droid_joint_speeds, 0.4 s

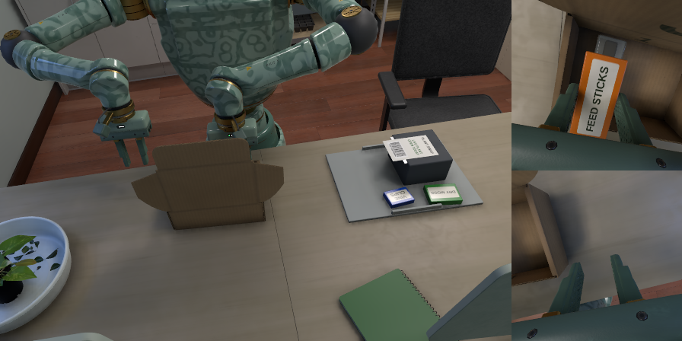R joints 94 52 -89 118 106 -101 94, 481 -213 887, 17 1 -99, 8 -100 0, 34. L joints 103 17 -105 99 106 -89 115, 500 37 860, 17 1 -99, 8 -100 1, 44. Torso joints 256. Base. Camera 1153 146 1510, -70 -7 -71, -1 100 -8

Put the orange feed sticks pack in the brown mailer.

[0.00, 0.00, 0.00, 0.00, 0.00, 0.00, 0.00, 0.69, -0.02, -0.10, 0.01, -0.10, 0.01, 0.00, 0.00, 0.63, 0.000, 0.000, 0.000, 0.000]
